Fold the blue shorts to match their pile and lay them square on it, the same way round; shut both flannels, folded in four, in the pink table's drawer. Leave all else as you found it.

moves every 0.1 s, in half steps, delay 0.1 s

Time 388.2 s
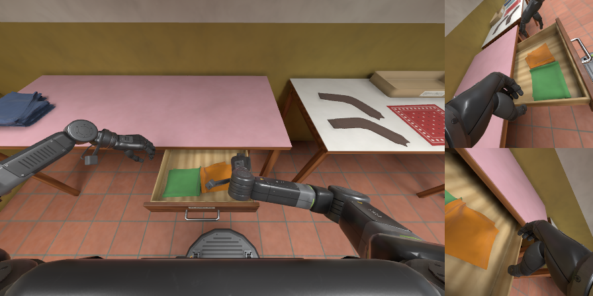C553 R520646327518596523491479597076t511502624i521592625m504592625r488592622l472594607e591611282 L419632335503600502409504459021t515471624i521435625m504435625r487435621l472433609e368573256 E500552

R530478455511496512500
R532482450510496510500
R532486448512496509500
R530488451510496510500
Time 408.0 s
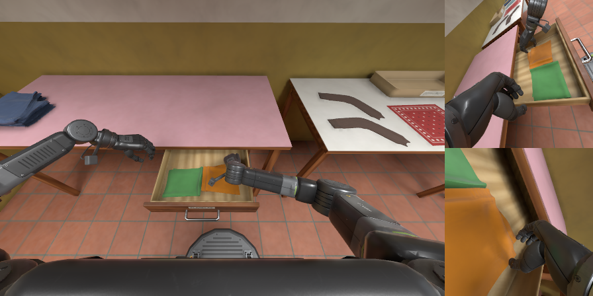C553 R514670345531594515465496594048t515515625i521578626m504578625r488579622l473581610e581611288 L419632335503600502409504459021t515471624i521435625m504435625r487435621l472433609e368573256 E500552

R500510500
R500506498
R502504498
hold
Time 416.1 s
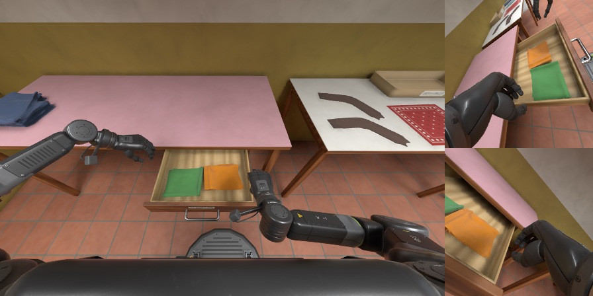C553 R530641312505592538489462592015t515532625i521561625m504562625r488562622l472564609e610609262 L419632335503600502409504459021t515471624i521435625m504435625r487435621l472433609e368573256 E500552

R502500498500500500500
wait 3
R502500502
hold
R502500502
R502500502
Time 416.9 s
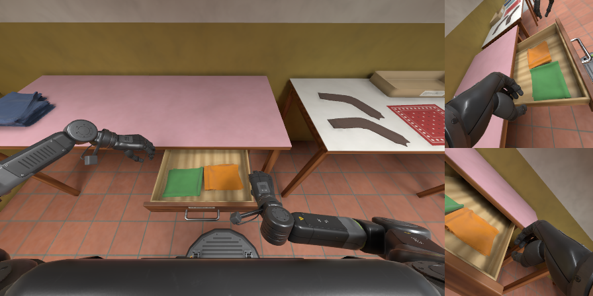C553 R530642312505592538489462592015t515532625i521561625m504562625r488562622l472564609e610609261 L419632335503600502409504459021t515471624i521435625m504435625r487435621l472433609e368573256 E500552

hold
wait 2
Le502508498
Le504520496
Le508532494
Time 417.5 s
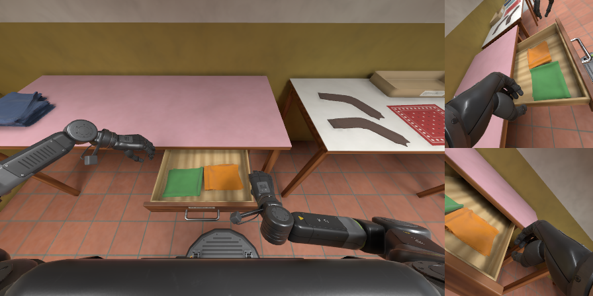C553 R530642312505592538489462592015t515532625i521561625m504562625r488562622l472564609e610610261 L419632335503600502409504459021t515471624i521435625m504435625r487435621l472433609e369575255 E500552

Le510536494
Le512538493
Le514540493
Le516542495
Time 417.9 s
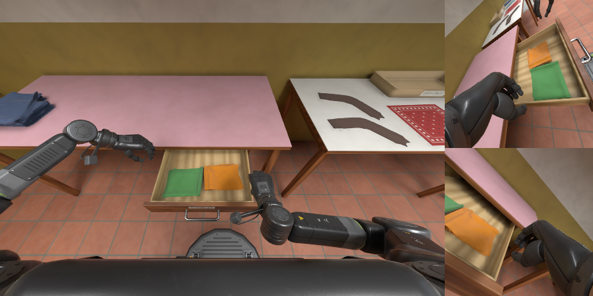C553 R530642312505592538489462592015t515532625i521561625m504562625r488562622l472564609e610609261 L419632335504600502409504459021t515471624i521435625m504435625r487435621l472433609e371582254 E500552

Le518544495
L502498496500498498500t500495500i500504500m500505500r500505500l500505500e511534487
L503498486504494496500
L503500474506488494500i500504500m500505500r500505500l500505500
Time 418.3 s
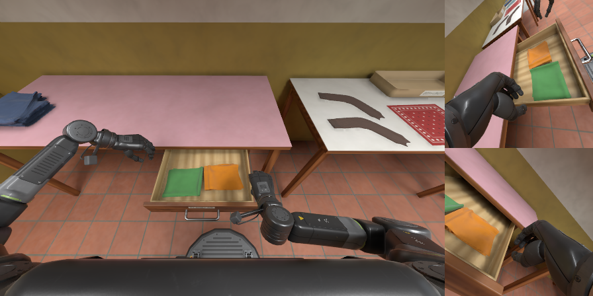C553 R530642312505592538489463592015t515532625i521561625m504562625r488562622l472564609e610609261 L419631334505600502409505458017t515469624i521437625m504438625r487437622l472436609e373588251 E500552

L504500462508484490500t500496500i500505500m500505500r500505500l501505500
L506502454509480486500t500496500m500505500r500505500l501505500
L506504452511480483500t500496500i500505500m500505500r500505500l500505500e467436431
L508506452511480483500t500496500i500505500m500505500r500505500l500504500e471430439
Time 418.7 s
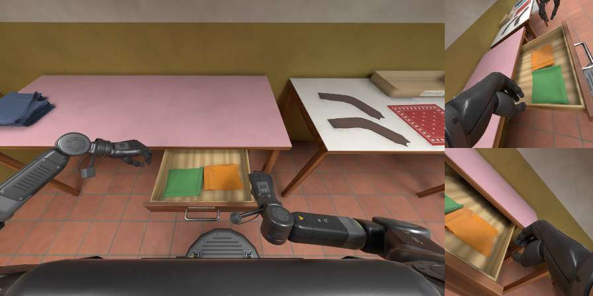C553 R530642312505592538489462592015t515532625i521561625m504562625r488562622l472564609e610609261 L420632327511599510416515448006t515464624i521442625m504444625r487444622l473442609e368580238 E500552

L510508453509480486500t500496500i500505500m500505500r500505500l500504500e481448443
L514510457507480486500t500496500i500505500e495490434
L514510455509480486500t500496500l500502500
L512512447511478483500t500494498i500504498m500502499
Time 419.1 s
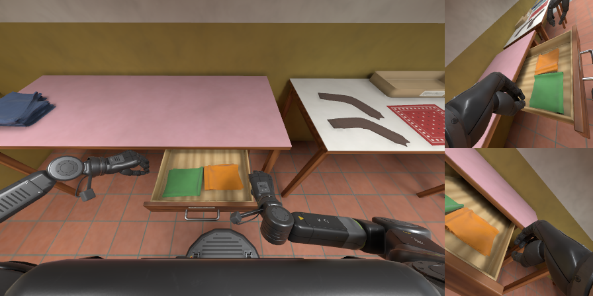C553 R530642312505592538489463592015t515532625i521561625m504562625r488562622l472564609e610609261 L424633317520596521427529438000t515460625i521448626m504450625r487449622l472447609e367575225 E500552

L511514441513476481500t502481492i499511495m500505497
L515516437513474481500
L517516437515474483500t501492497i499506498m500501499
L521520435517474485500t500499500i499503500m500500501
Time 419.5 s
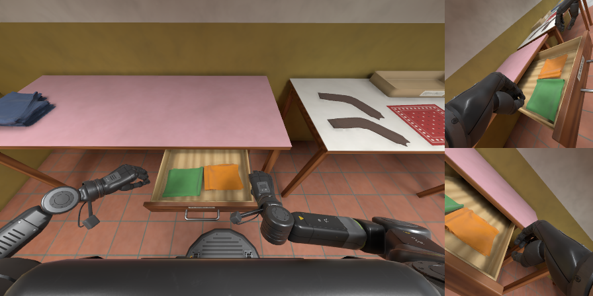C553 R530642312505592538489462592015t515532625i521561625m504562625r488562622l472564609e610609262 L427636306527590535443544430000t515456623i522448625m504451624r487449622l472447609e378586202 E500552

L523522431519474487500
L527524427521474487500t500499499i500503499
L529528427521474487500t501498499
L531532430521474487500e696534401
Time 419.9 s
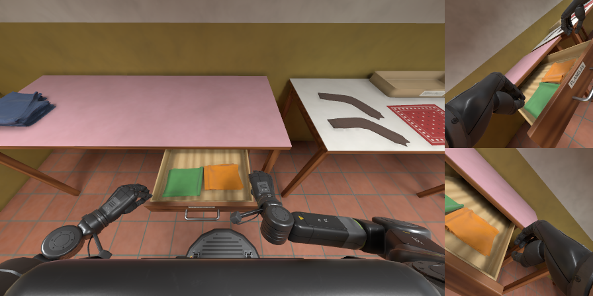C553 R530642312505592538489462592015t515532625i521561625m504562625r488562622l472564609e610609262 L432641292526581553461559429000t514459624i521451625m504451625r487449622l472447609e409597177 E500552

L531536436521474487500t501496499e693520431
L532540446521474487500t501496499e686514459
L532542460522476489500e653510485
L533548476520478491500t501497499i500499500m500499500e610510503
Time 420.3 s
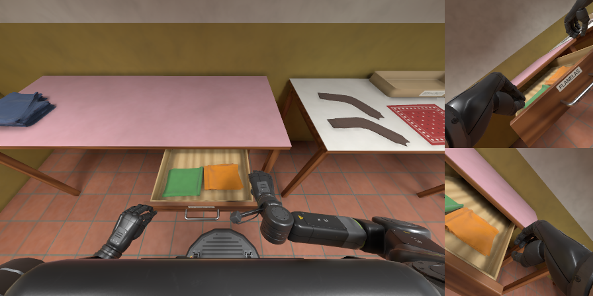C553 R530642312505592538489462592015t515532625i521561625m504562625r488562622l472564609e609609262 L439648282521569569479572434000t514460624i521451625m504451625r487449622l472447609e446601169 E500552

L534558490518480493500e571518515
L534574504516482493500e541530526
L531582513512484495500t501496499e520538533
L525570519508488498500m500501499e508538536
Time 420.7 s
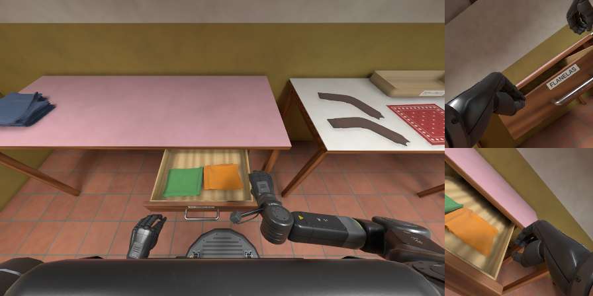C553 R530642312504592538489462592015t515532625i521561625m504562625r488562622l472564609e609609262 L445661282513559579491580441000t514460624i521451625m504450625r487449622l472447609e456606175 E500552

L517554523506492500500e498534532
L511532527e485526523
L507518528t501496498e477518515
L501506518
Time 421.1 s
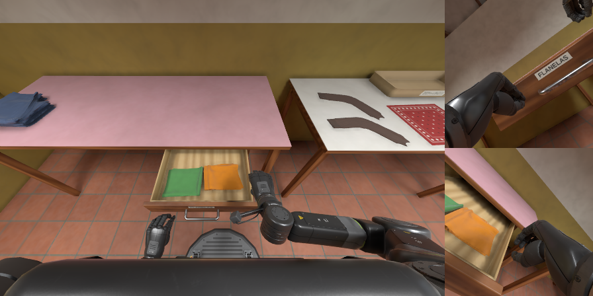C553 R530642312504592538489462592015t515532625i521561625m504562625r488562622l472564609e609609262 L448669287510557582493582444000t514460624i521451625m504451625r487449622l472447609e454612180 E500552

hold
L498500502
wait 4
L498500504
hold
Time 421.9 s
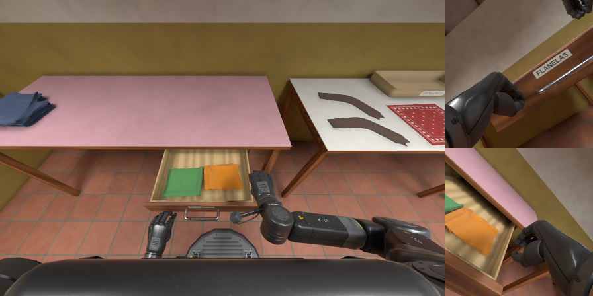C553 R530642312505592538489462592015t515532625i521561625m504562625r488562622l472564609e609609262 L448670288511557581493582443000t514460624i521451625m504451625r487449622l472447609e453613180 E500552

Lt500496499i501498500
hold
hold
L498500506
L499500512t501496499e486502503
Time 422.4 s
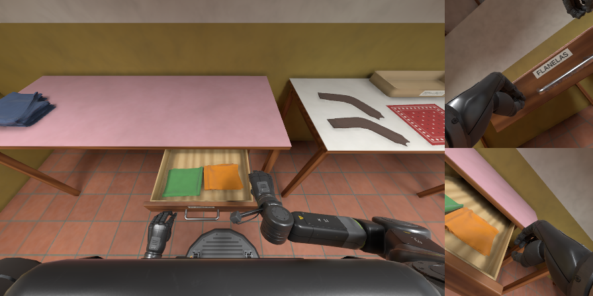C553 R530642312505592538489462592015t515532625i521561625m504562625r488562622l472564609e609609262 L447670288511557581493582443000t514460624i522451625m504451625r487449622l472447609e453613181 E500552

L499500516e480504503
L501500516e482504503
L501500516e486504505
L501498516e486504505
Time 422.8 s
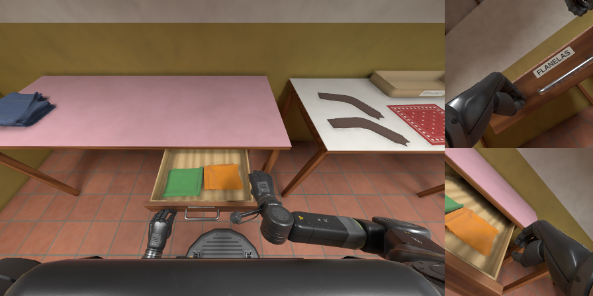C553 R530642312504592538489462592015t515532625i521561625m504562625r488562622l472564609e609610262 L447670291511557581493582443000t514460624i522451625m504452624r487449622l472447609e449614182 E500552

L501500520e484506507
L501500526m500498501e484510511
L502502534
L502502540
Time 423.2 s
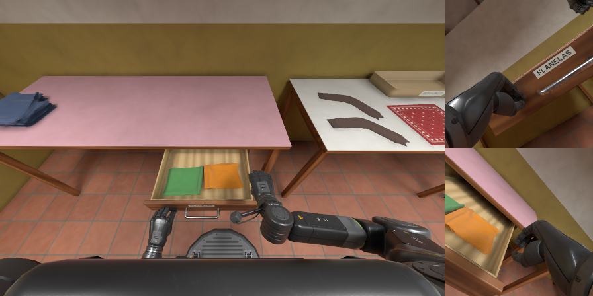C552 R530642313505592538489462592015t515532625i521561625m504562625r488562622l472564609e609609263 L447670295510557582493582444000t514461624i522452625m504454623r488451621l472447609e447615184 E500552

L502502546
L502500548
L502502550i500498500
L503502554
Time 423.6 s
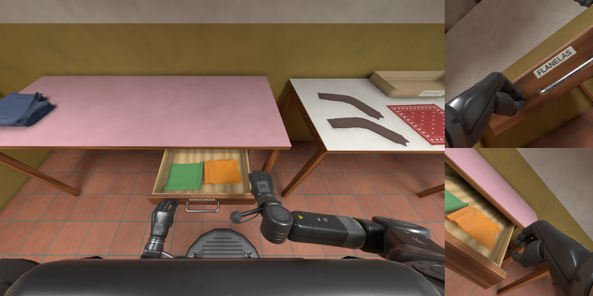C552 R530642313505592538489462592015t515532625i521561625m504562625r488562622l472564609e609609263 L447670302510557582493582444000t514461624i522452625m504454623r488451621l472447609e446619188 E500552

L503502556
L503502554
L503500554
L503500554e508522536
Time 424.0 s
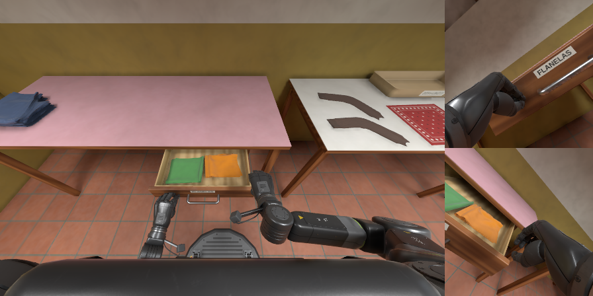C552 R530642312504592538489462592015t515532625i521561625m504562625r488562622l472564609e609609263 L447670312510557582493582444000t514461624i522452625m504454623r488451621l472447609e446623194 E500552

L503502556e508520538
L503502556
L503502556
L503502554
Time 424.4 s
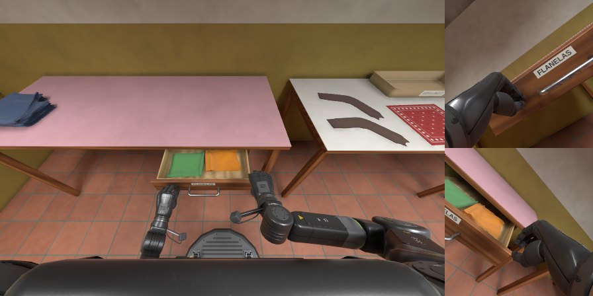C552 R530642312504592538489462592015t515532625i521561625m504562625r488562622l472564609e609609263 L447670320510557582493582444000t514461624i522452625m504454623r488451621l472447609e446627201 E500552

L503502554
L503500554
L503500556e504516542
L503502556
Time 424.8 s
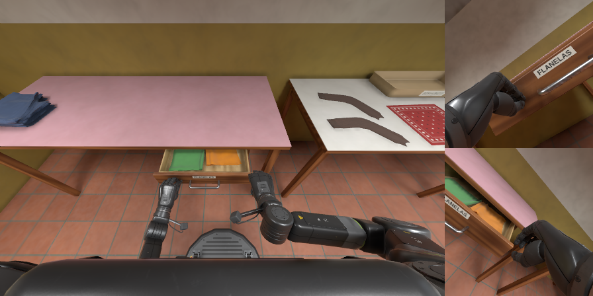C552 R530642312505592538489462592015t515532625i521561625m504562625r488562622l472564609e609609262 L447670329510557582493582444000t514461624i522452625m504454623r488451621l472447609e446630208 E500552

L503502554
L503502554
L503500554
L503500554
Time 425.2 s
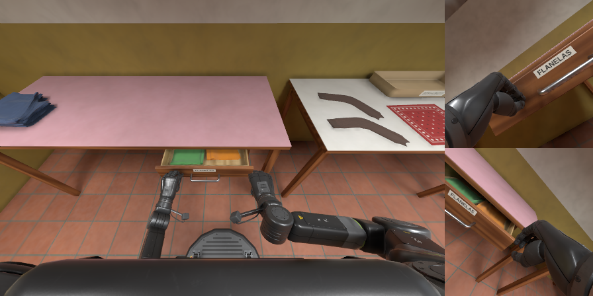C552 R530642312504592538489462592015t515532625i521561625m504562625r488562622l472564609e609609262 L447670338510557582493582444000t514461624i522452625m504454623r488451621l472447609e446632216 E500552

L502502552
L502502550
L502502548t500496498
L502502546
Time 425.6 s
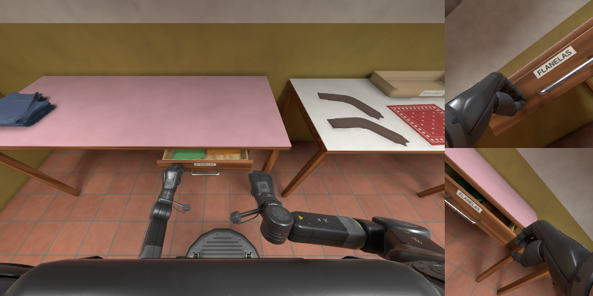C552 R530642312505592538489462592015t515532625i521561625m504562625r488562622l472564609e609609262 L447670347510557582493582444000t514461624i521452625m504454623r488451621l472447609e446634224 E500552

L502502542
L502500538
L502502534
L501502530
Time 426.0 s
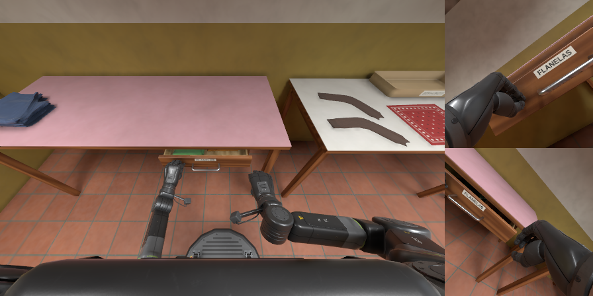C553 R530642312505592538489462592015t515532625i521561625m504562625r488562622l472564609e609609262 L447670352510557582493582444000t514461623i521452625m504454623r488451621l472447609e446634229 E500552

L501502526
L501502522
L501502518
hold
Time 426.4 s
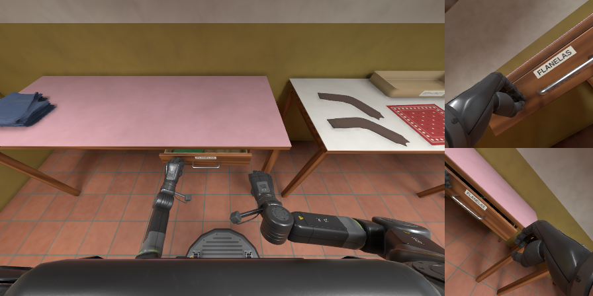C553 R530642312504592538489462592015t515532625i521561625m504562625r488562622l472564609e609609262 L447670355510557582493582444000t514461623i521452625m504454623r488451621l472447609e446634232 E500552

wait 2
L500502510
L501502514
L501502518
L501502520
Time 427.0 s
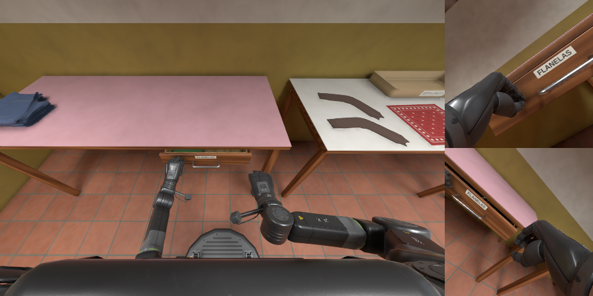C553 R530642312504592538489462592015t515532625i521561625m504562625r488562622l472564609e609609262 L447670356510557582493582444000t514461623i521452625m504454623r488451621l472447609e446634233 E500552

L501502522
L501502522
L501502522
L501502522t500495499
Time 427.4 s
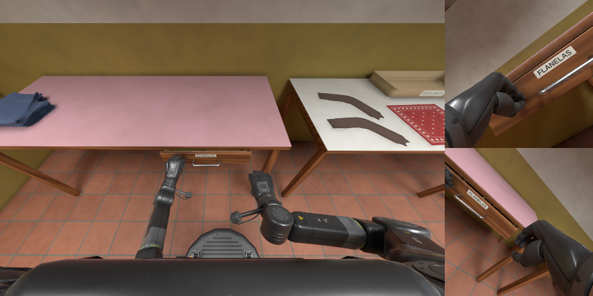C553 R530642312505592538489462592015t515532625i521561625m504562625r488562622l472564609e609609262 L447670358510557582493582444000t514461623i521452625m504454623r488451621l472447609e446634235 E500552

L501502522
L501502520
L501502518
L501502518
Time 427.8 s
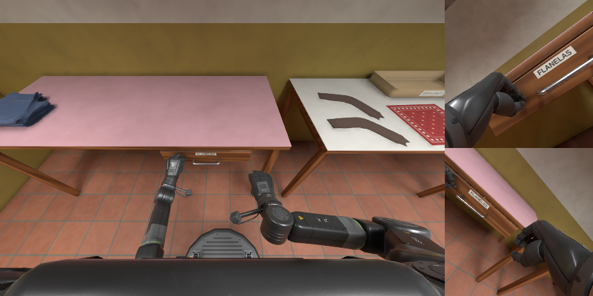C553 R530642312504592538489462592015t515532625i521561625m504562625r488562622l472564609e609609262 L447670360510557582493582444000t514461624i521452625m504454623r488451621l472447609e446634238 E500552

L501502518
L501502518
L501502518
L501502518
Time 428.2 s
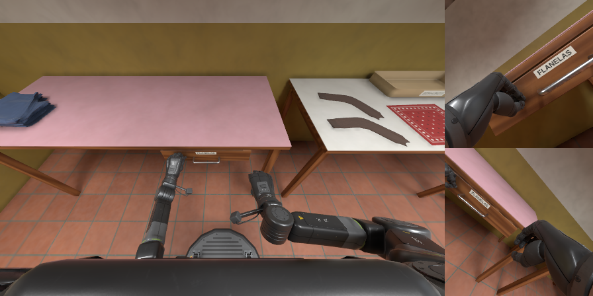C553 R530642312504592538489462592015t515532625i521561625m504562625r488562622l472564609e609609262 L447670362510557582493582444000t514461624i521452625m504454623r488451621l472447609e446634239 E500552

L501502516
L501502514
L501502514
L501502514
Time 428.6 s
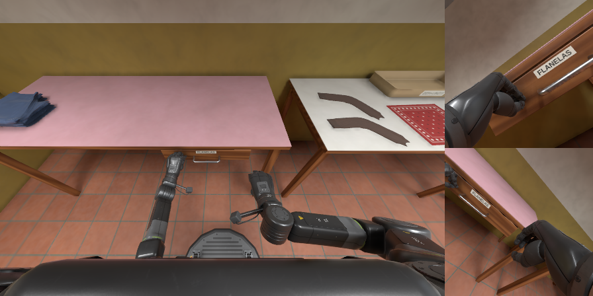C553 R530642312504592538489462592015t515532625i521561625m504562625r488562622l472564609e609609262 L447670363510557582493582444000t514461624i521452625m504454623r488451621l472447609e446634241 E500552

L499502514
L499502514
L499502516
L499502518
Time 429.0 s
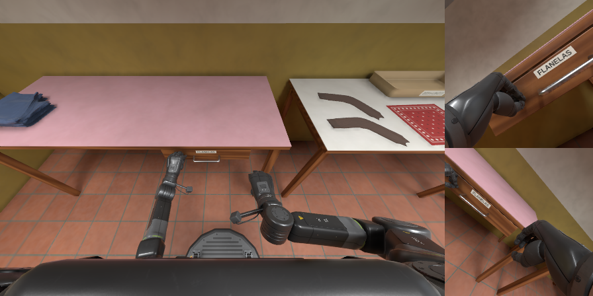C552 R530642312504592538489462592015t515532625i521561625m504562625r488562622l472564609e609609262 L446670364510557582493582444000t514461624i521452625m504455623r488451621l472447609e446634242 E500552

L499502520
L499502520e489500515
L498502504e500500496
Lt500495498e502500496
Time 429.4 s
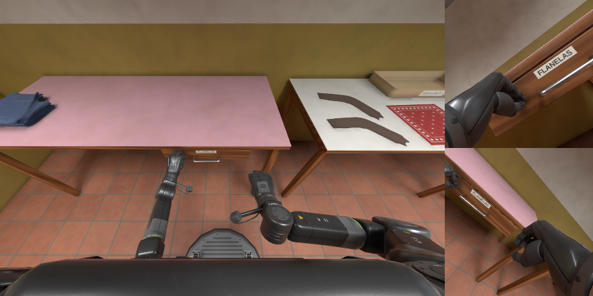C553 R530642312505592538489462592015t515532625i521561625m504562625r488562622l472564609e609609262 L446670364510557582493582444000t514461624i521452625m504454623r488451621l472447609e446634241 E500552

hold
hold
hold
hold
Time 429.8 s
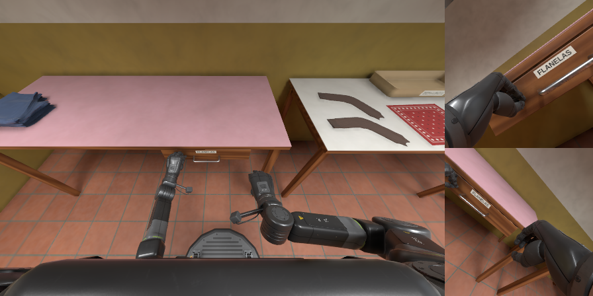C553 R530642312504592538489462592015t515532625i521561625m504562625r488562622l472564609e609609262 L446670363510557582493582444000t514461624i521452625m504454623r488451621l472447609e446634240 E500552

L500502498
L500502490
L499500476
L498500462
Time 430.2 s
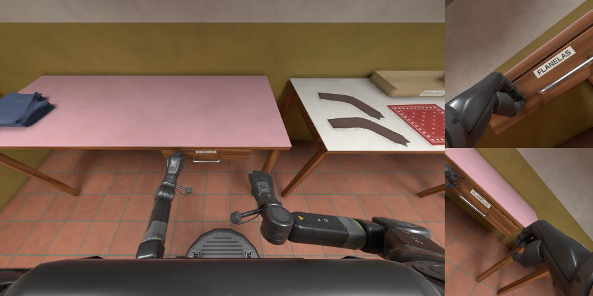C553 R530642312505592538489463592015t515532625i521561625m504562625r488562622l472564609e609609261 L447670360510557581493582443000t514461623i522452625m504451624r487450622l472447609e446634237 E500552

L496498452i500498500
L494496450
L494496466
Lt501496499
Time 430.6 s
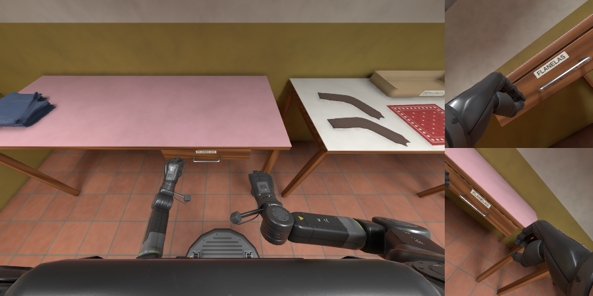C553 R530642312504592538489462592015t515532625i521561625m504562625r488562622l472564609e609609262 L446669352511557581493582443000t513461623i521452625m504451624r487450622l472447609e447634229 E500552

hold
hold
L500500502
Rt500498500i500503500m500502500r500503500l500502500 Lt501497499i501496501m500499500r500499500l500499500e490500498
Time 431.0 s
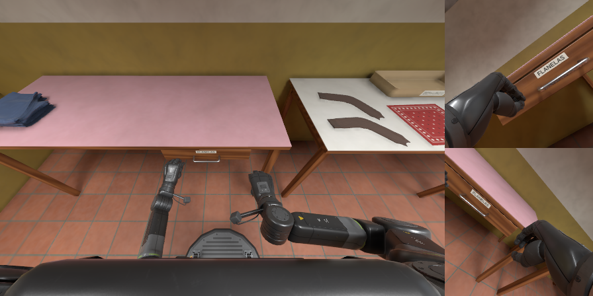C553 R530642312505592538489462592015t515532625i521561625m504562625r488562622l472564609e609609261 L446669351511557581493582443000t513460623i521452625m504451624r487450622l472447609e447634229 E500552

R502498502t500492500i500508500m500508500r500508500l500508500 L496496496498502500500t500510503i502486504m500488504r499487504l497489502
R504496502t500487500i500513500m500513500r500513500l500511500 L490492490496504502500t500534503i503461504m499468505r499467505l496468501
R506492504t500483500i500516500m500515500r500514500l500515500 L481488483494504502500t501547500i502446499m500450501r500455501l499458496
R508490504500498502500t500482500i500517500m500516500r500513500l500517500 L477484477494506502500t501541496i499458496m501462498r501459496l502465492
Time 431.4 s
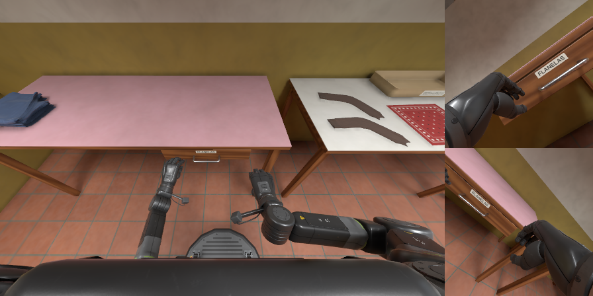C553 R531641312504592538489462592040t515519625i521575625m504574626r487575622l472576610e610609261 L445668349512559580491581442058t514490627i524416629m503419630r486418627l468417610e441634226 E500552

R510488504t500482500i500517500m500518500r500515500l501514499 L473480469492508502500i497478495l503481493
R512488503500498502500t500482500i500517500m500518500r500517500l501512497 L470476467490510502500m500490497l502491495
R512488505500498502500t500483499i500516500m500518500r500519500l500512495 L468474465490510502500
R514488505t500486498i500511500m500515500r500516500l499512495 L466474466490510502500
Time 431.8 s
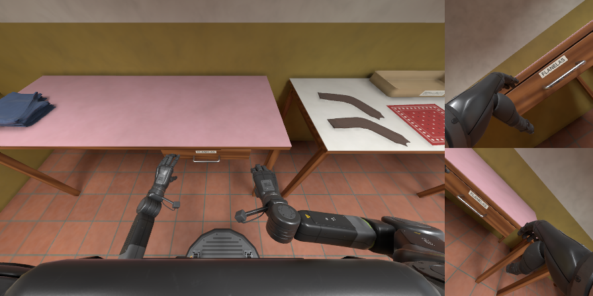C553 R534639313502592538488462592092t515494624i521600626m504600626r487599622l473597606e614606261 L439663341516565574485576437096t514513622i521394624m504395625r487394622l472399604e427631218 E500552

R514486505498498500500i500506499r500511499l499510495 L468474465490510502500
R512486505498496502500i500504499 L468476465490510502500t501499500
R514486505 L468476465490510502500
R514488505500498502500 L470476467490508502500
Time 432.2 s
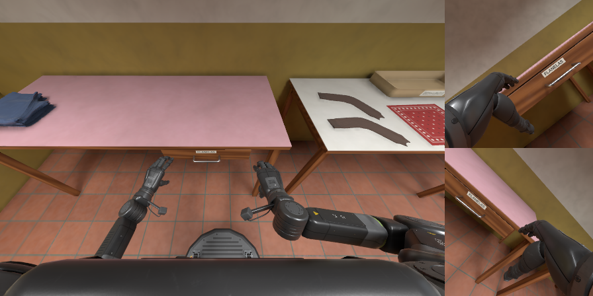C553 R536636313501593538487463592096t515488623i521604625m504606626r487607621l472605602e617601260 L434659334519569569480572433096t515512623i521394624m504394625r487394622l473399604e410623212 E500552

R512490505 L475476471490508502500e437458485
R510492504 L477480475492508502500
R510492504500498500500 L481486481494506502500
R506494504 L487490487496504502500
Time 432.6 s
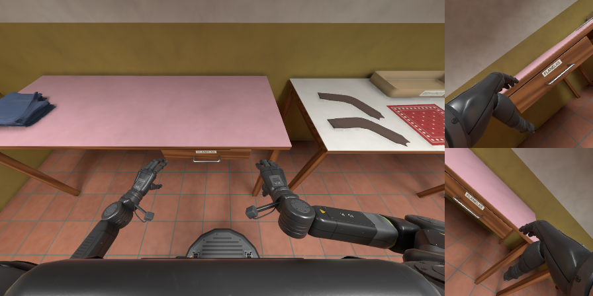C553 R538634314500593538487463592096t515488623i521605624m504606626r487607621l472605602e620599260 L429655328522574564476568430096t515512622i521394624m504394625r487394622l473399604e399615208 E500552

L494494494
L498498498498502500500
R502500502
hold
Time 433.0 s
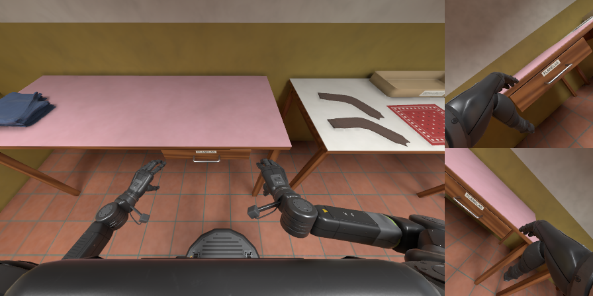C553 R539634314500593538486463592096t515488623i521605624m504606626r487607621l472605602e620598260 L429654327523574563475567430096t516512622i521394624m504394625r487394622l472399604e397613208 E500552

hold
L500498502
hold
hold
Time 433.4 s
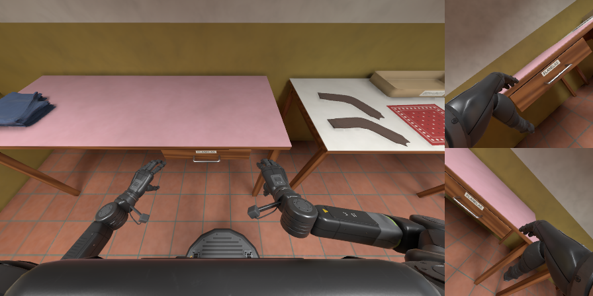C553 R539634314500593538486463592096t515488623i521605624m504606626r487607621l472605602e620598260 L429654327523574563475567430096t516512622i521394624m504394625r487394622l472399604e397613208 E500552

hold
hold
L500500502
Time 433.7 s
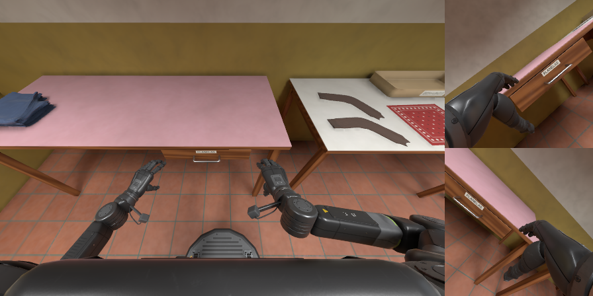C553 R539634314500593538486463592096t515488623i521605624m504606626r487607621l472605602e620598260 L429654327523574563475567430096t516512622i521394624m504394625r487394622l472399604e397613208 E500552

hold
hold
hold
hold
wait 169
done
